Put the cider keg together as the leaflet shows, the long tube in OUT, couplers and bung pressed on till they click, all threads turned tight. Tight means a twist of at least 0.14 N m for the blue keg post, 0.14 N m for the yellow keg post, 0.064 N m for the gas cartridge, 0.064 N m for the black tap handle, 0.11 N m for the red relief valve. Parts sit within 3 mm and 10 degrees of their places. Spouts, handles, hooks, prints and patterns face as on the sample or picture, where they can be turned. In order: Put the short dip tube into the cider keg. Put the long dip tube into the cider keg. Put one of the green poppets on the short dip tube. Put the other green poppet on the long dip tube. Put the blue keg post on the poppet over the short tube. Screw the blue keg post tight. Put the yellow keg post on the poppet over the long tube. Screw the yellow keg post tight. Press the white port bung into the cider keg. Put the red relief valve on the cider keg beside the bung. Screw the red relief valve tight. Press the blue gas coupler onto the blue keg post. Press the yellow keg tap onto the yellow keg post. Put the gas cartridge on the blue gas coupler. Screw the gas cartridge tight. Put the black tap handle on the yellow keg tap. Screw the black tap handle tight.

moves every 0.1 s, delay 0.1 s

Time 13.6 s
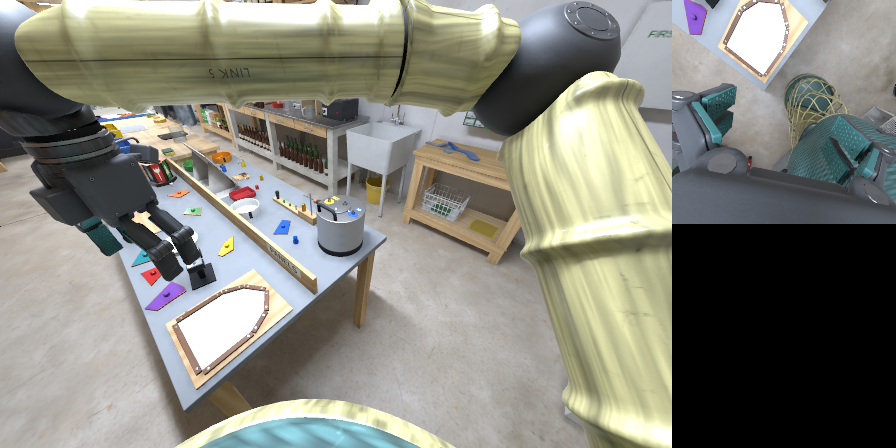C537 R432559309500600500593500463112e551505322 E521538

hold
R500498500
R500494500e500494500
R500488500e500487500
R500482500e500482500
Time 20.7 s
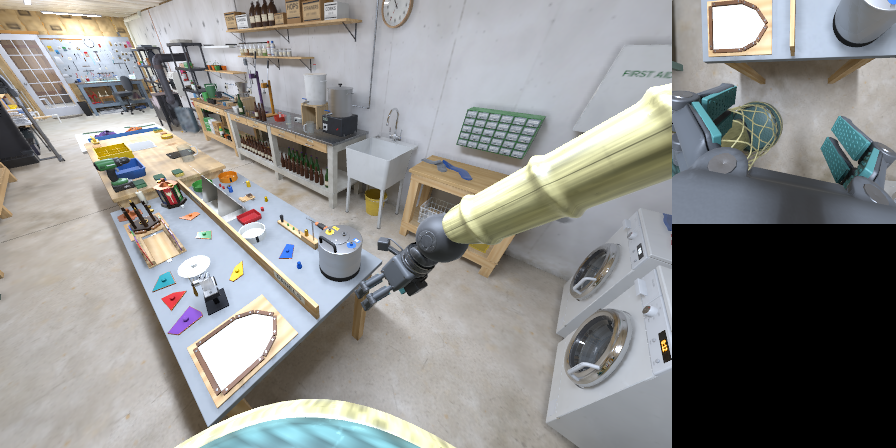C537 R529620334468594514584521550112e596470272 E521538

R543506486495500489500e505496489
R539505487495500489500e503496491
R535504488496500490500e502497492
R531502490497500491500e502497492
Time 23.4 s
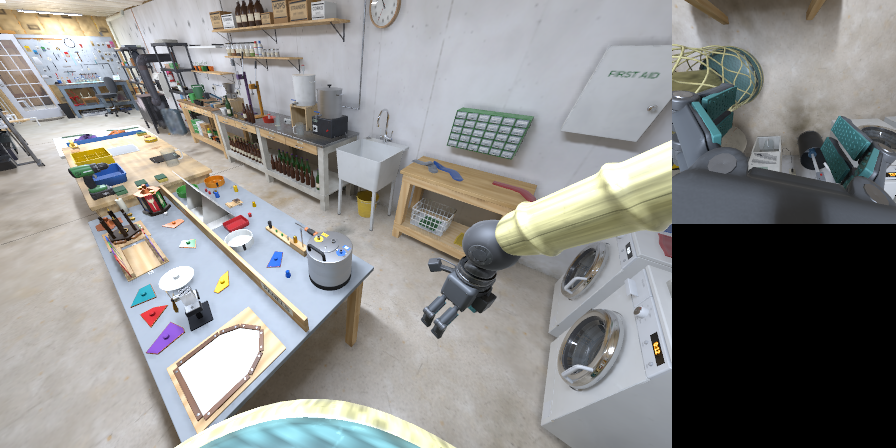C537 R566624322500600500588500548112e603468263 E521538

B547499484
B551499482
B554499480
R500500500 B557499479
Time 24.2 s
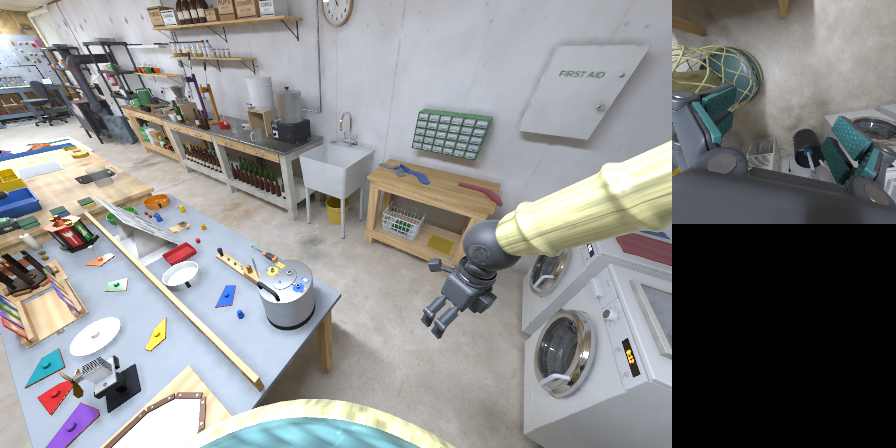C537 R566624322500600500588500548112e601468260 E521538

B569498476
B569498476
B569498475
R500500500 B569498475
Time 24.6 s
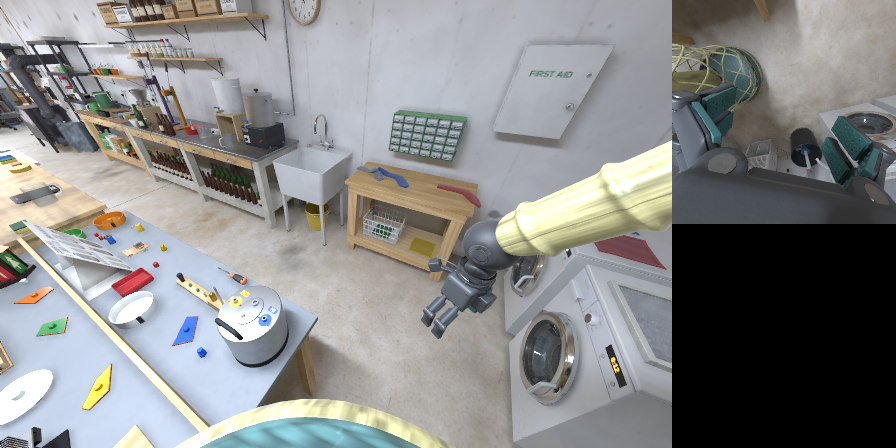C537 R566624322500600500588500548112e601468260 E521538

B569498475
B568498475
B566499476
B564499478
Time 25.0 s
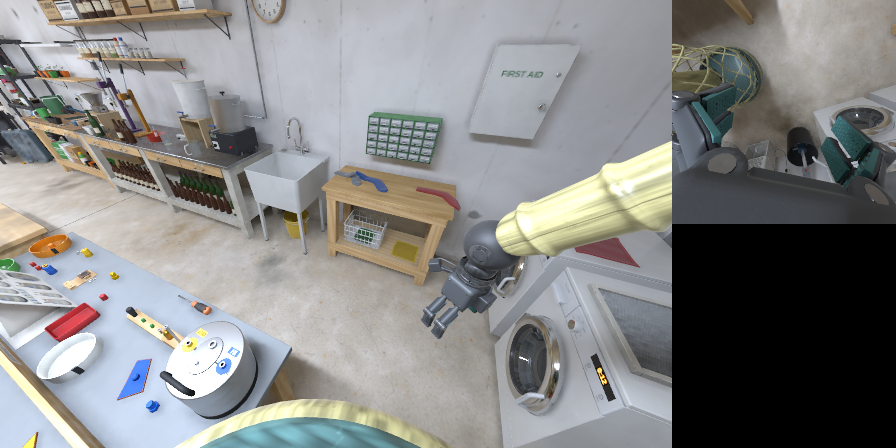C537 R566624322500600500588500548112e601468260 E521538

B561499476
B558499477
B555499479
B551499481
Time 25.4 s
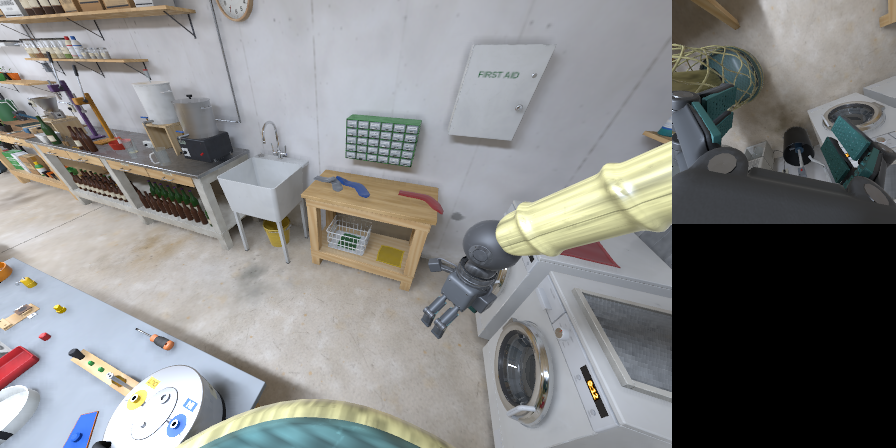C537 R566624322500600500588500548112e602468260 E521538

B547499483
B542499484
B537499486
R499499499 B532499489
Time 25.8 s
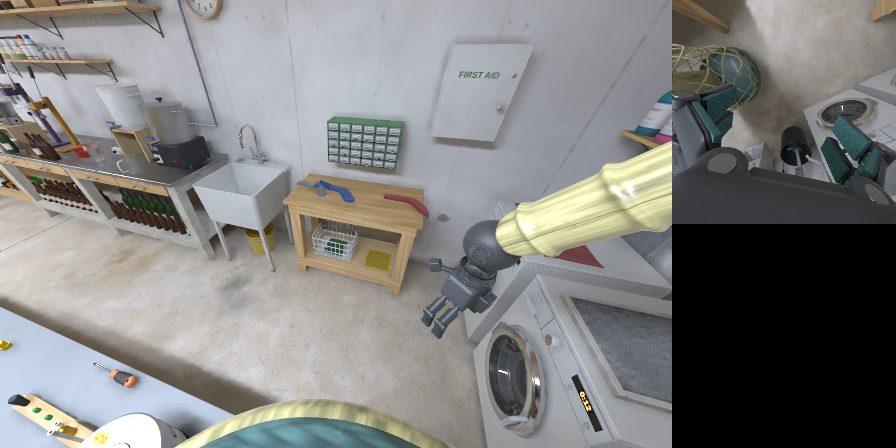C537 R566624322500600500588501548112e603468262 E521538

B528499491
B522500493
B516500495
B510500495
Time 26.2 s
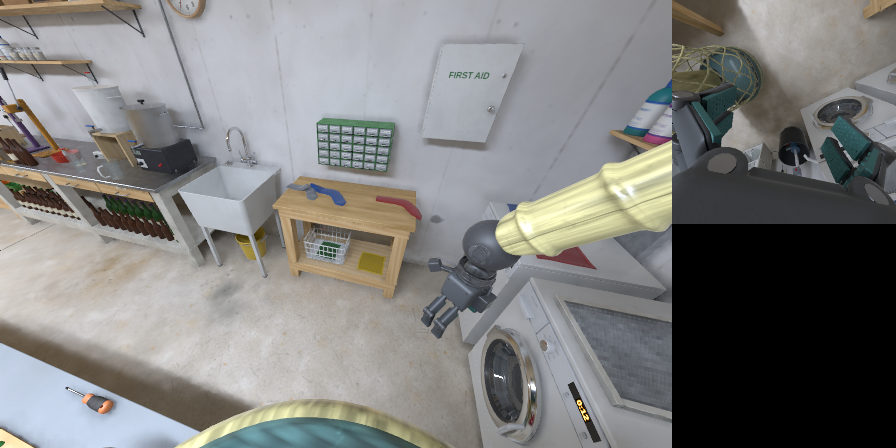C537 R565624322500600500588501548112e603468261 E521538

B505500497
B502500500
B503500502
B506500505
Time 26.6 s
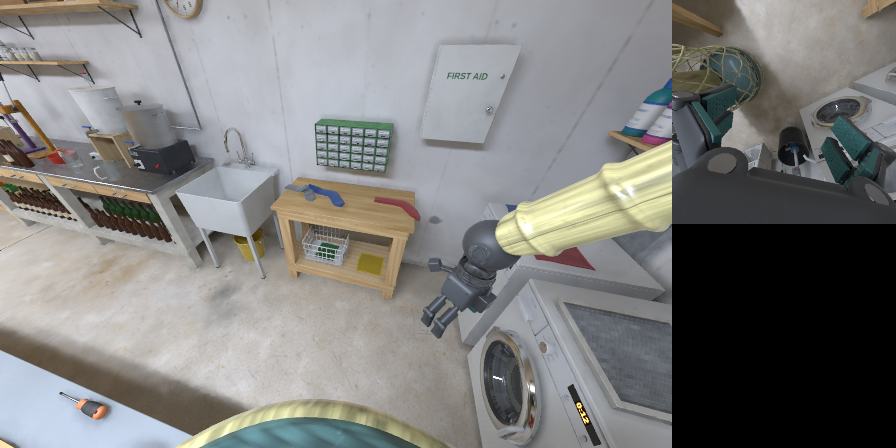C537 R566624322500600500588500548112e603468263 E521538

B510500509
B513500512
B516500515
B519500519
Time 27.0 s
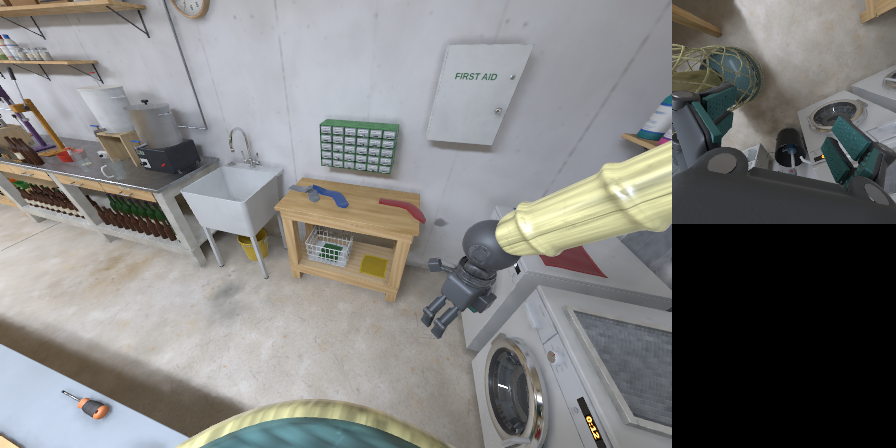C537 R565624322500600500588500548112e603468261 E521538

B523500522
B526500524
B528501528
R499500501 B531501531
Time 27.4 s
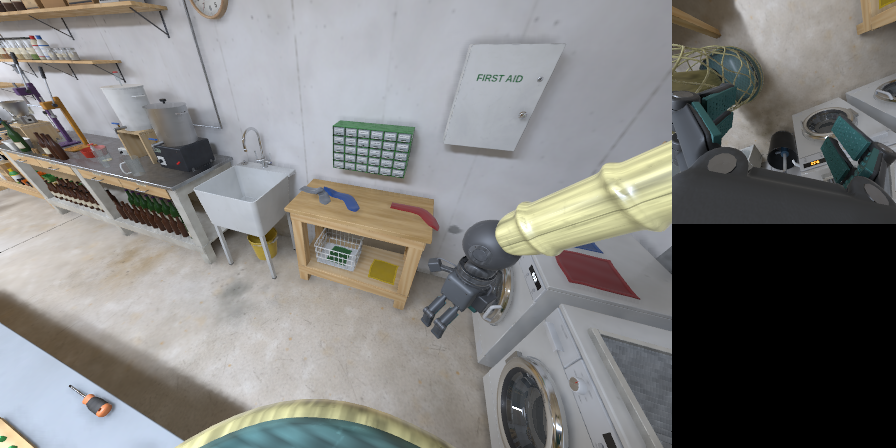C537 R566624322500600500588500548112e603468260 E521538

B534501531
B537501533
B540501536
B542501539
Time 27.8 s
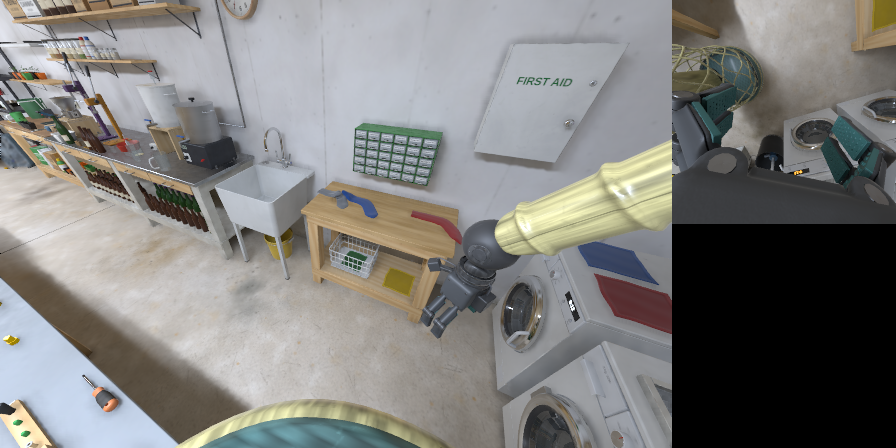C537 R565624322500600500588500548112e603468259 E521538

B545502542
B548502545
B549502545
B551502547
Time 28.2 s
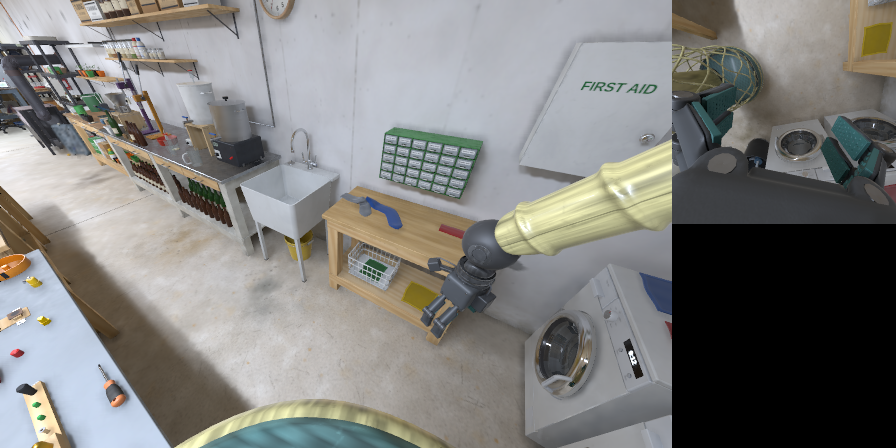C537 R565624322500600500588500548112e603468258 E521538

R499500500 B554503549
B557503551
B558503551
B559503553
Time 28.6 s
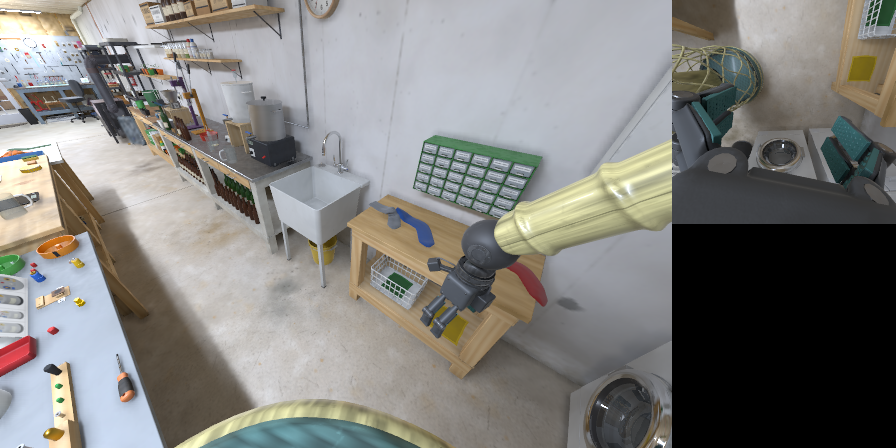C537 R565624322500600500588500548112e602468258 E521538

B562503556
B564504557
B565504559
B566504558
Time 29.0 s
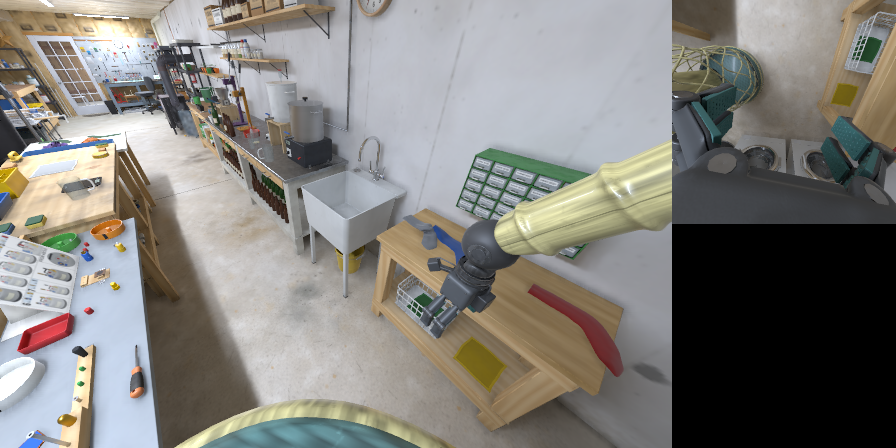C537 R565624323500600500588500548112e602468257 E521538

B567504559
B568504560
B569504561
B569504562
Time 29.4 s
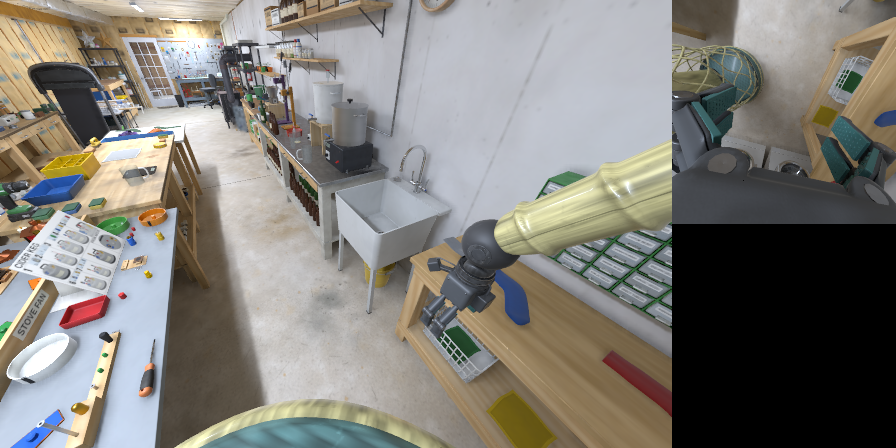C537 R565624323500600500588500548112e602468257 E521538

B571505564
B572505565
B571505563
B572505563
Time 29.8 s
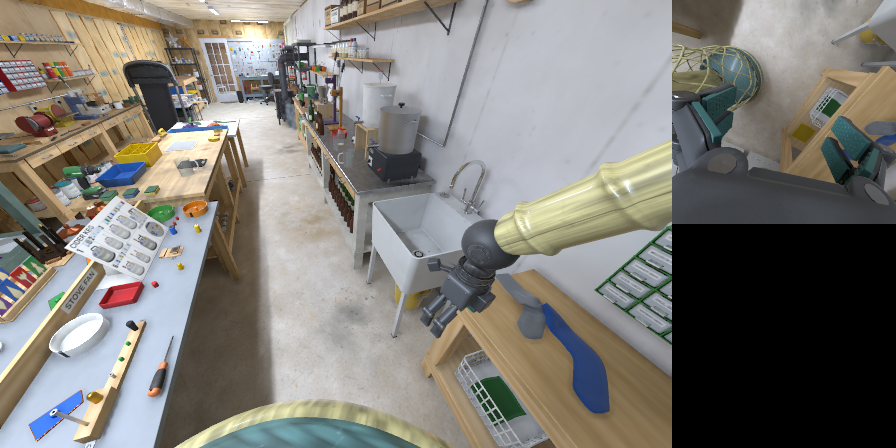C537 R565624322500600500588500548112e602468256 E521538

B572505563
B573505564
B572505564
B572505564
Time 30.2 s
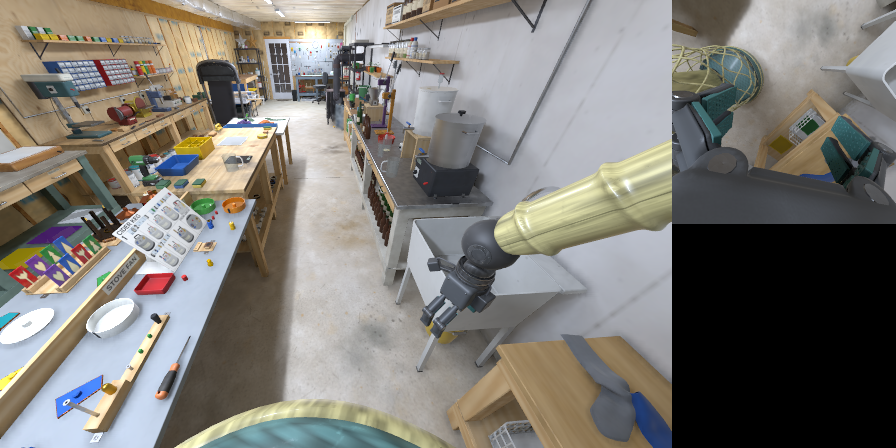C537 R565624322500600500588500548112e602468263 E521538

B571505563
B570505562
B570505561
B569504559
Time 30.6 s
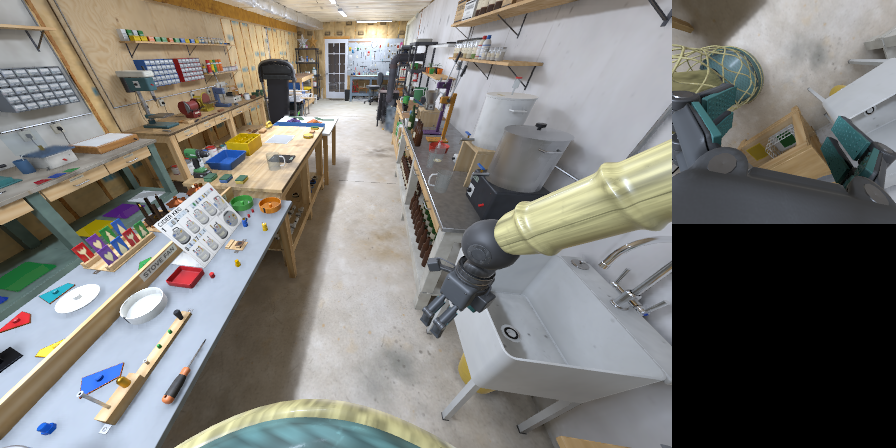C537 R565624323500600500588500548112e602468257 E521538

B567504558
B567504559
B566504557
B564504555
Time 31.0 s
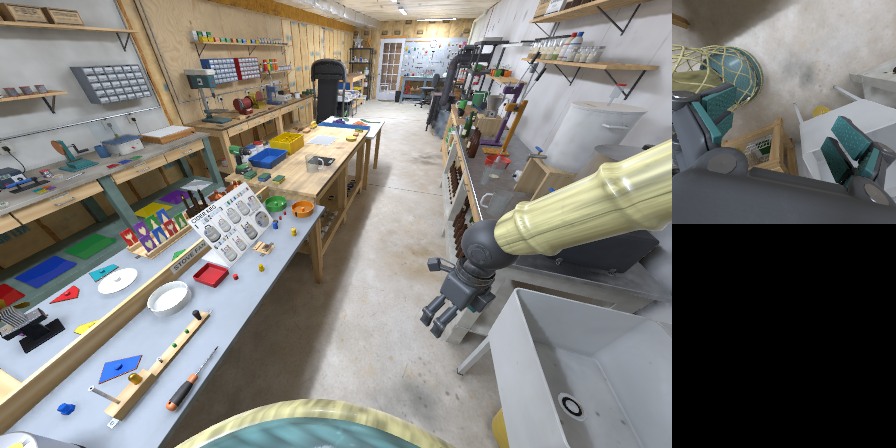C537 R565624322500600500588500548112e602468257 E521538

B563504554
B561503551
B560503550
B557503549
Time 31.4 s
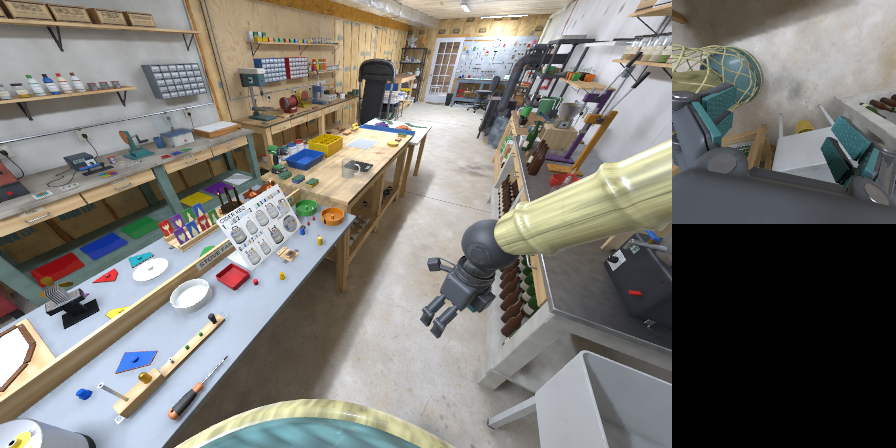C537 R565624322500600500588500548112e602468257 E521538

B556503548
B554502545
B551502543
B550502543
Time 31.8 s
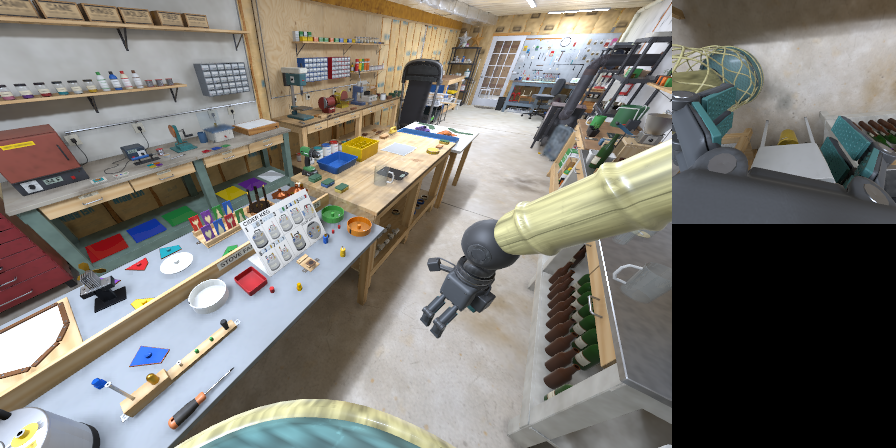C537 R565624322500600500588500548112e602468258 E521538

B547502540
B545502538
B542501535
B539501532
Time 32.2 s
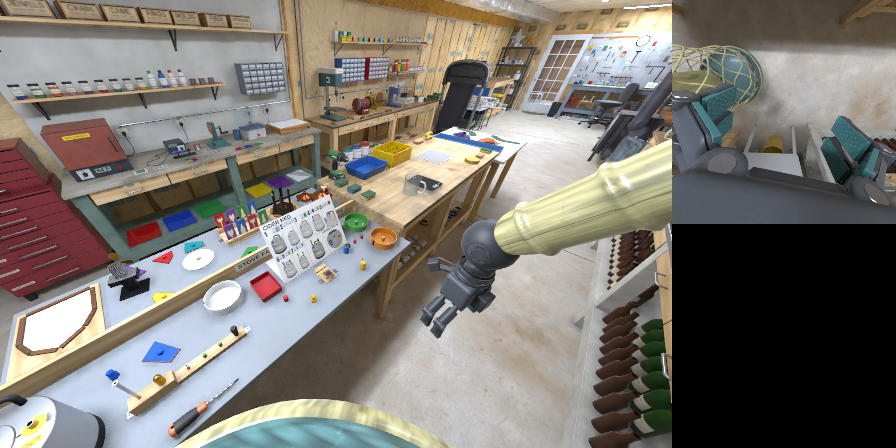C537 R565624322500600500588500548112e602468259 E521538

R500499498 B537501532
B535501530
B532501527
B528501524
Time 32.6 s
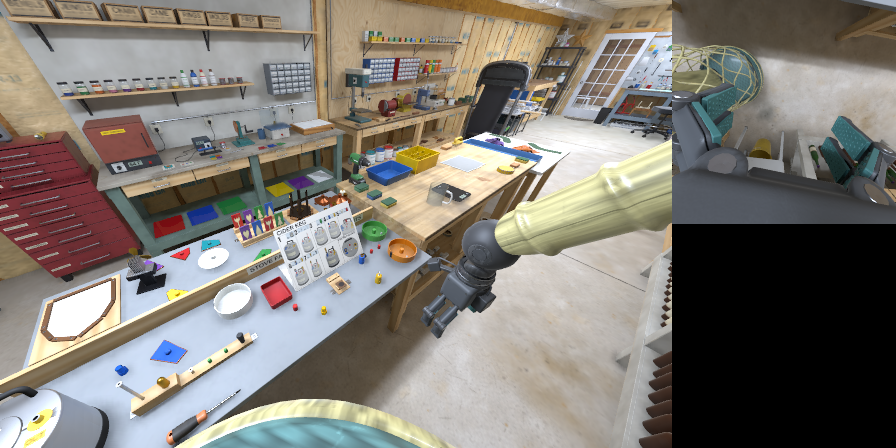C537 R565624322500600500588500548112e603468259 E521538

B525500521
B523500518
R500499498 B520500517
B517500515
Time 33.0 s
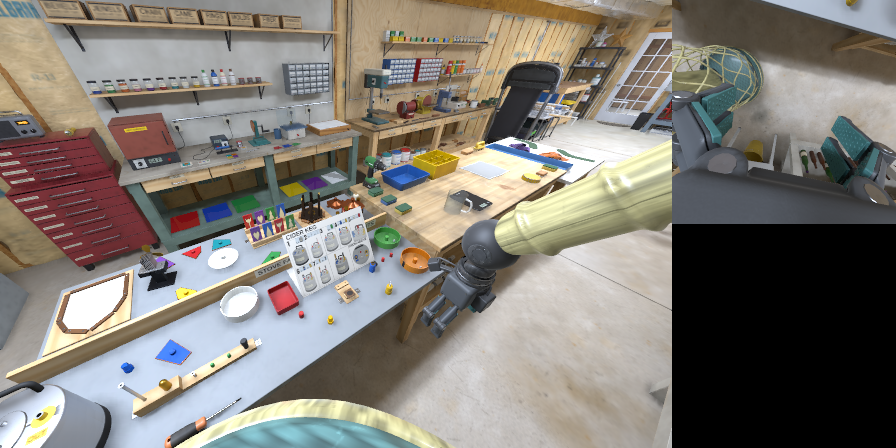C537 R565624322500600500588500548112e603468261 E521538

B514500513
B510500511
B507500508
B504500506
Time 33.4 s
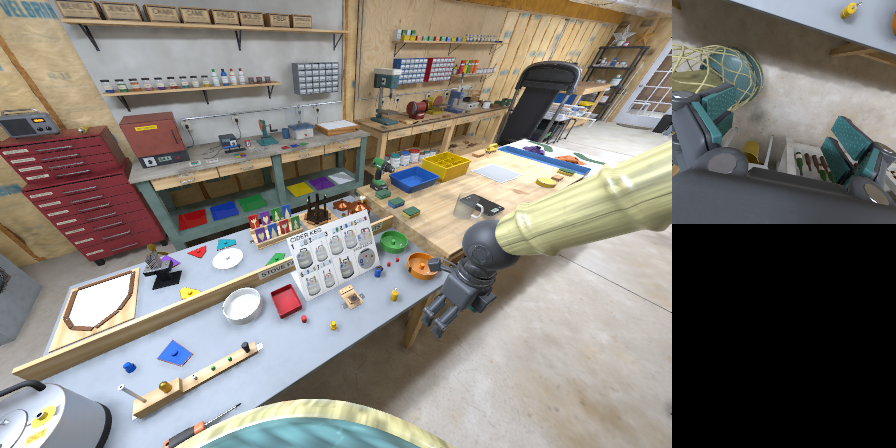C537 R565624322500600500588500548112e603468261 E521538

hold
B500500507
B500500515
B500500523
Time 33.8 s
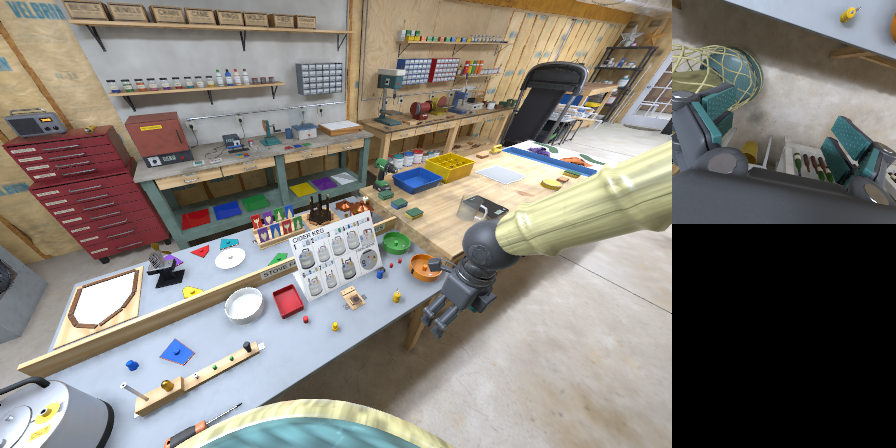C537 R565624322500600500588500548112e603468262 E521538

R499501502 B500500531
B500500539
B500500546
R499499500 B500500552
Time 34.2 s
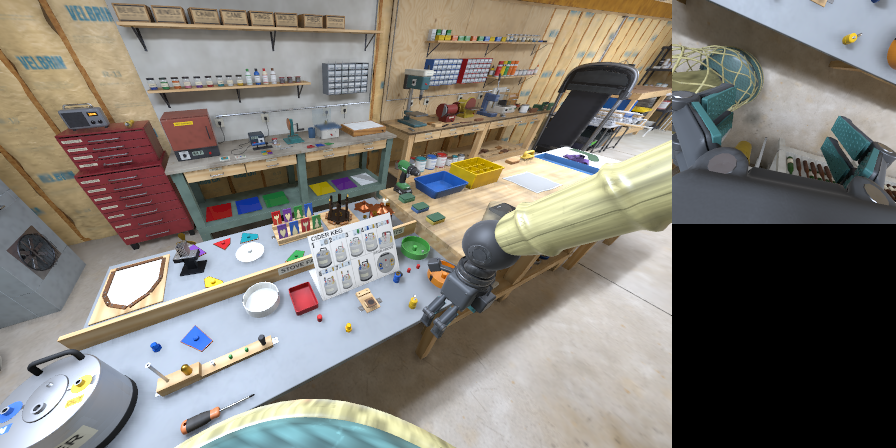C537 R565624322500600500588500548112e604468261 E521538

B500500558
R498500501 B499500563
B499500569
B500500574
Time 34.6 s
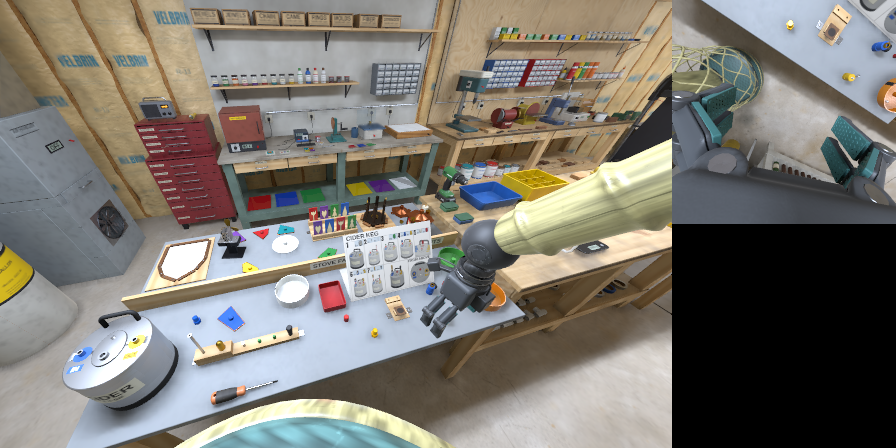C537 R565624322500600500588500548112e604468260 E521538

B500500576
B500500578
B500500580
B500500581
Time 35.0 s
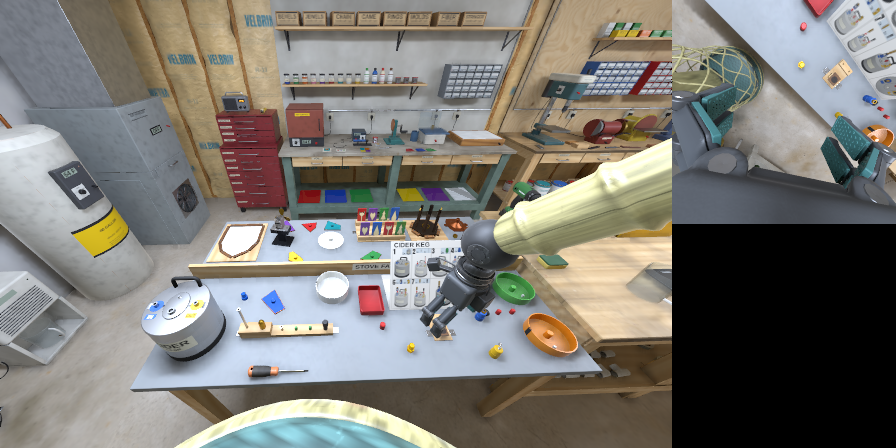C537 R565624323500600500588500548112e604468259 E521538

B499500581
B499500579
B500500578
B500500575
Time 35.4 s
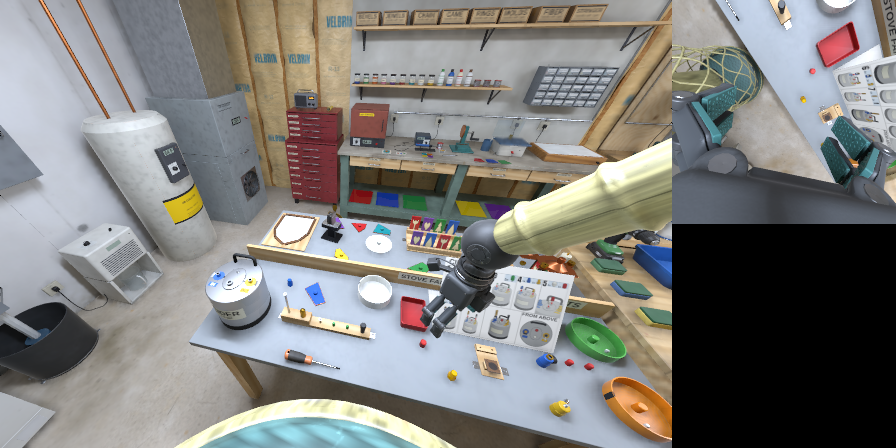C537 R565624323500600500588500548112e604468260 E521538

B500500572
B500500567
B500500562
B500500557
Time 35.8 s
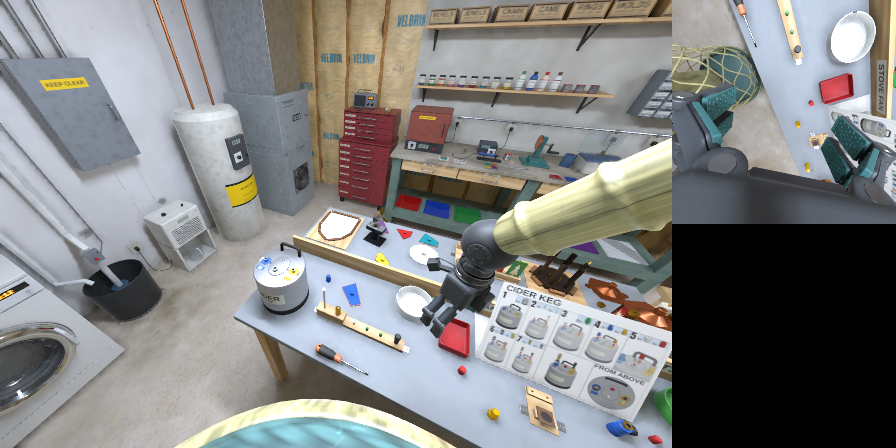C537 R565624322500600500588500548112e604468260 E521538

B500500550
B499500542
R501500499 B499500535
B500500528
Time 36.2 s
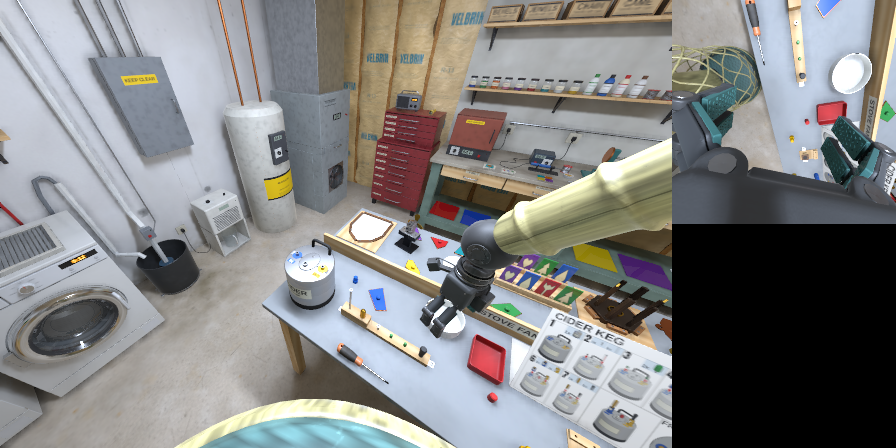C537 R565624322500600500588500548112e603468263 E521538

B500500520
B500500511
R501500499
hold
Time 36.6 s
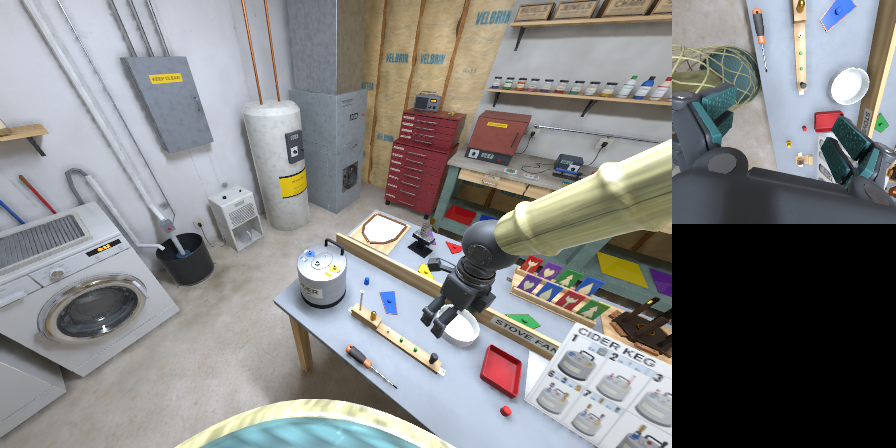C537 R566624322500600500588500548112e603468262 E521538

R500499499
hold
hold
E499500
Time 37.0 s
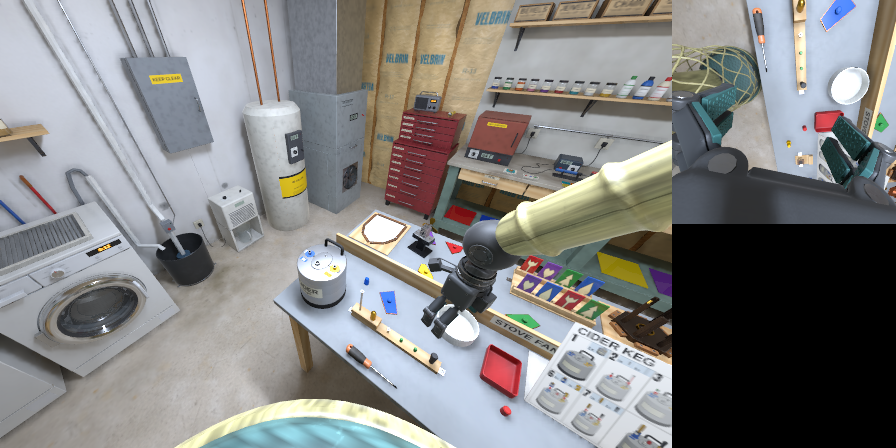C537 R566624322500600500588500548112e603468262 E521538

E486503
E459510
E425519
E397526
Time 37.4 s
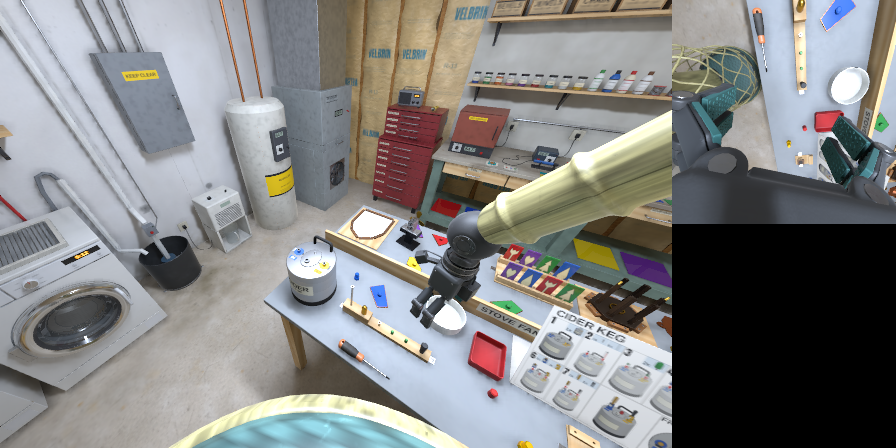C539 R551623331500600500580500560112e597467278 E513540

E384529
E388528
E410522
E444514
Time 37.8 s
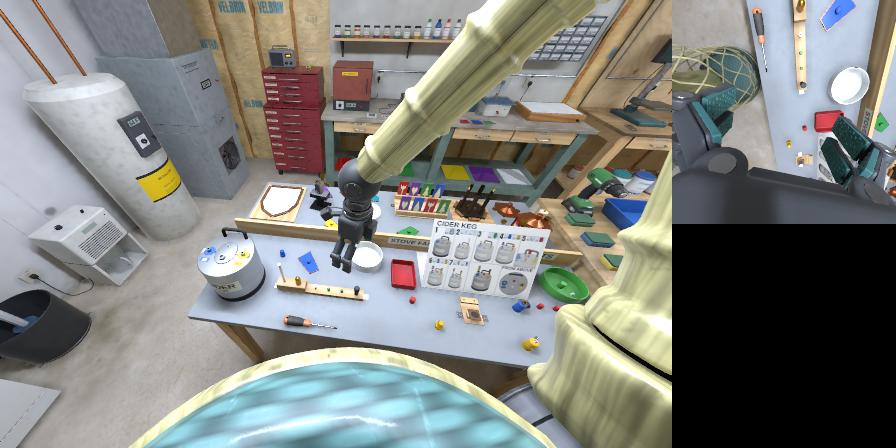C546 R499621346500600500543500590112e564465319 E485547

hold
hold
hold
hold
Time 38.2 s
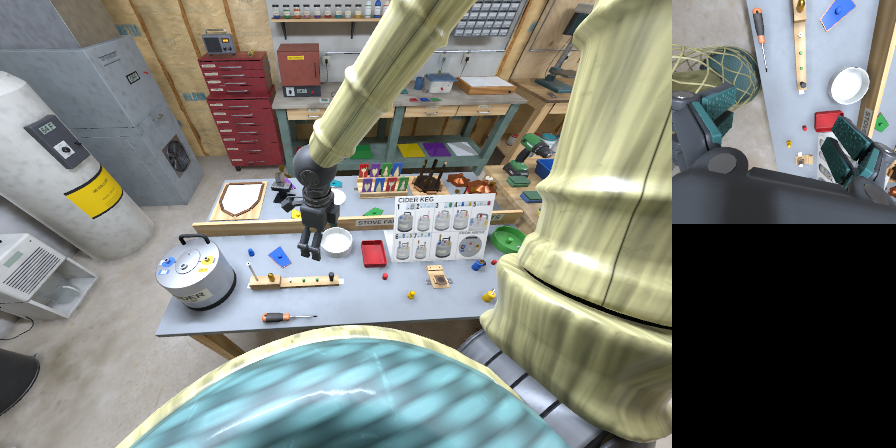C547 R488620346500600500534500594112e556465325 E480548

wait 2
R493501501500504500460
R485502503500508500460
R475504504500513500460
R469505505500516500460
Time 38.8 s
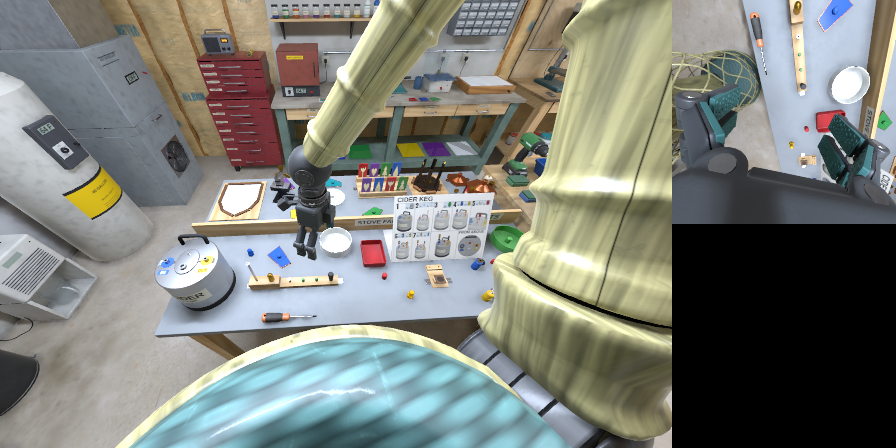C547 R485621346500600500540500592096e551465326 E480548

R467505506500517500463
R467505506500518500500
R468506506500519500500
R468505507500518501500
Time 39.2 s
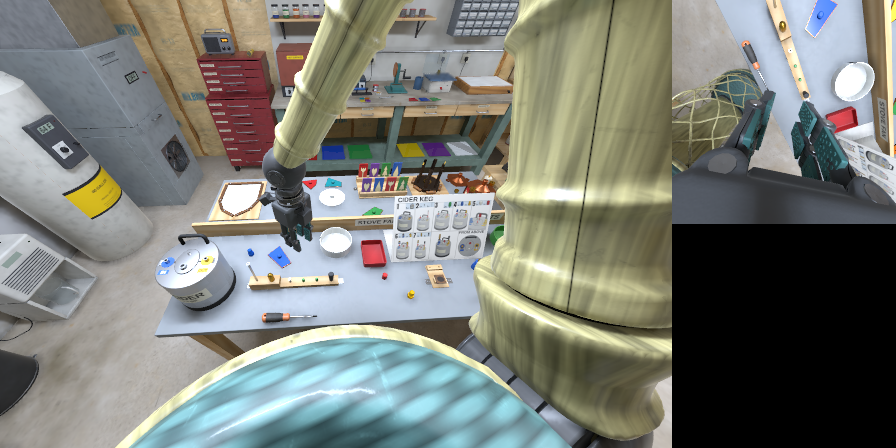C547 R471623349501600500563500578034e534465325 E480548

R468505506500517501500e470506500
R468505506500518500500e469507499
R468505506500518500500
R468505506500518501500
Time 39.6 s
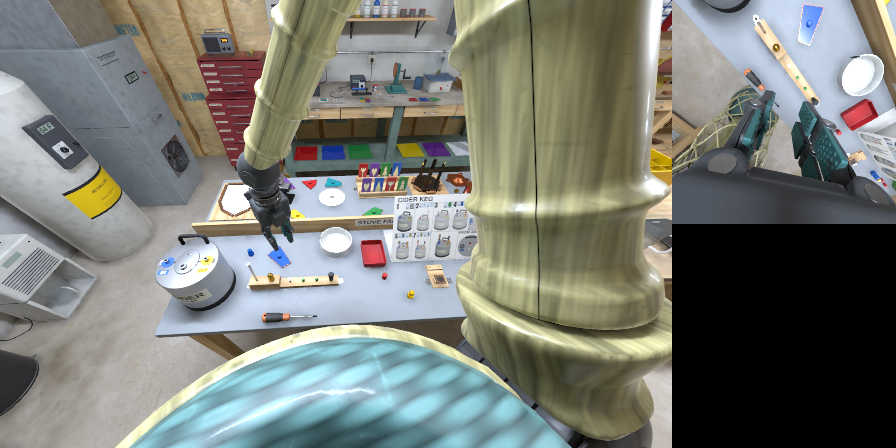C547 R457626352501600499582500558034e519468325 E480548

R468505506501518501500
R468505506501518500500
R468505506500518500500
R467506506500517501500
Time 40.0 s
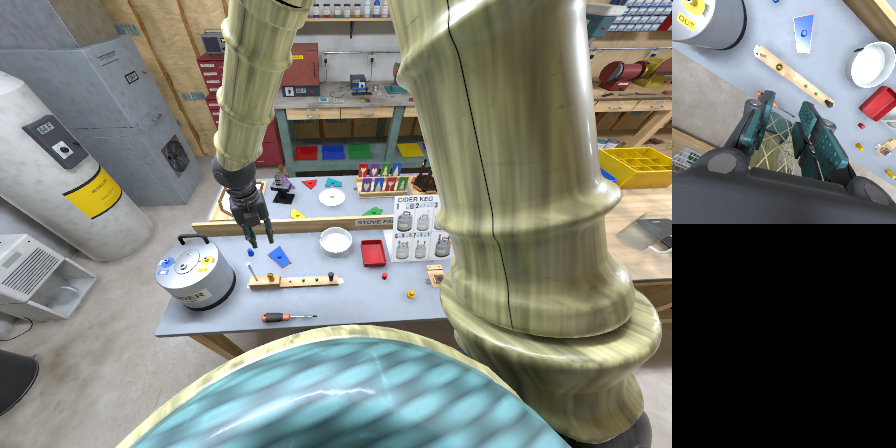C547 R442628355501600500595499533034e504472322 E480548

R468506507500517501500
R468505507500518501500
R468505506500518500500e476513498
R469505505500517500500e483514505
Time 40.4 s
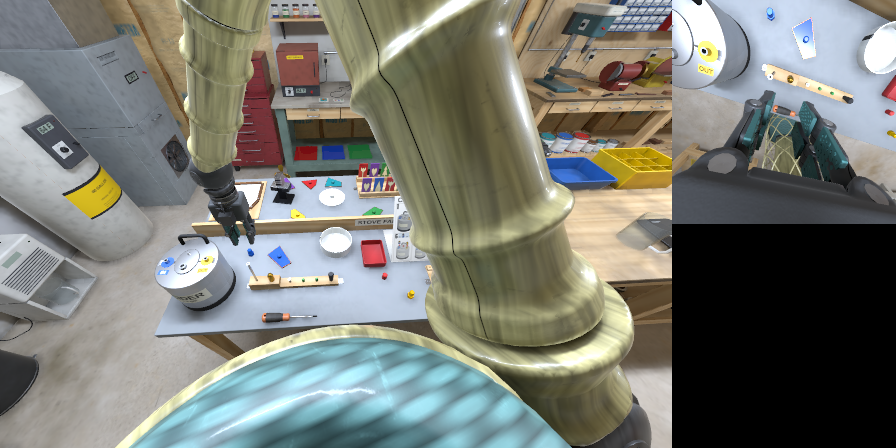C548 R428631358500600500600500506034e490477320 E480548

R475504505501514501500e491512509
R483503504501510501500e496509510
R492501501500505501500
R498500500
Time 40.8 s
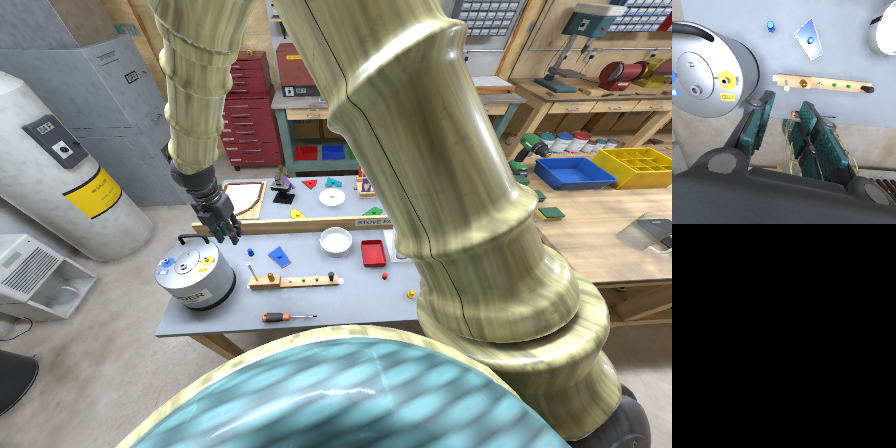C548 R417633360500600500599500484034e485483323 E480548

R499500500500500500500
hold
R500500500
hold
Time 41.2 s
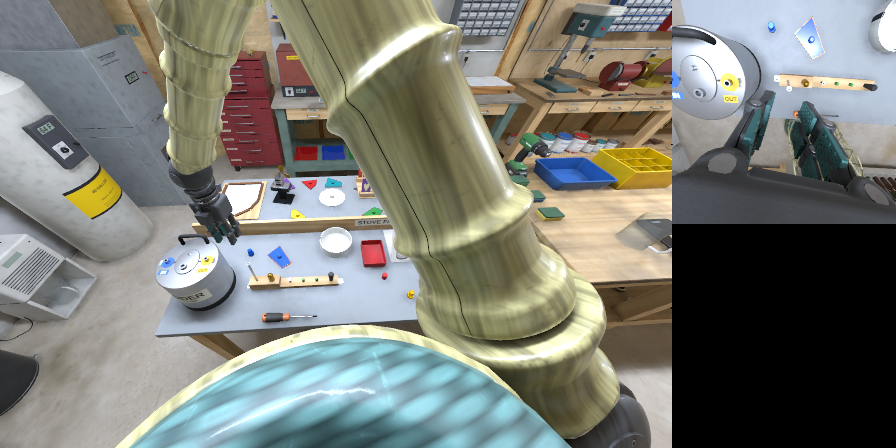C547 R416633360500600500598500483034e485483324 E480548

hold
hold
R501499500
hold
